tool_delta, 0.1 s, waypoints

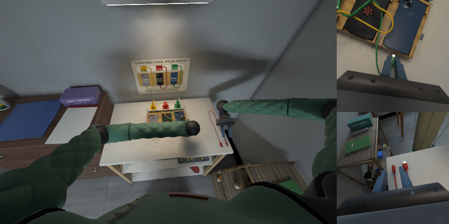R 404 762 413, 9 57 -81, -99 0 -11, 34. L 105 767 457, -13 88 45, 96 0 27, 11. Base. Head -6 50. Camera 1612, 0 77 64, 100 0 0

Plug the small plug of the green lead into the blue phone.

R500501500499500500500 L506501503500500500491 B500500500 E501496
